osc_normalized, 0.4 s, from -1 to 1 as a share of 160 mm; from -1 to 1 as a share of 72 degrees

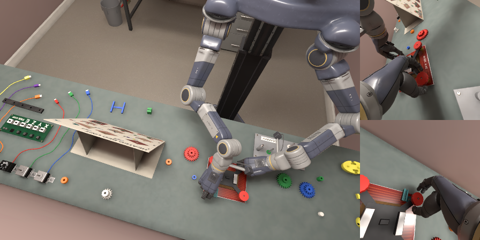R 610 -36 48, 0 0 -100, 98 -19 0, 48, tips 15 15 124, 24 78 126, 6 78 126, -10 43 59, -22 40 54. L 471 101 47, 0 0 -100, -33 95 0, 47, tips 15 -16 124, 24 -78 126, 7 -77 125, -10 -40 58, -22 -41 53. Base. Camera 789 -143 921, -45 -12 -88, -32 95 3

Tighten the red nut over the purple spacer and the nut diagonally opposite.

[-0.002, -0.001, -0.004, -0.005, 0.003, 0.532, 0.02, -0.001, 0.006, 0.000, 0.000, 0.000, 0.000, 0.000, 0.000, 0.000, 0.001, -0.010, 0.033, 0.002, 0.000, 0.016, -0.001, -0.005, 0.002, 0.000, -0.001, 0.519, 0.02, 0.000, 0.000, 0.000, 0.000, 0.000, 0.000, 0.000, -0.006, -0.001, 0.001, 0.001, 0.006, 0.005, 0.016, 0.027, 0.000, 0.000, 0.000]
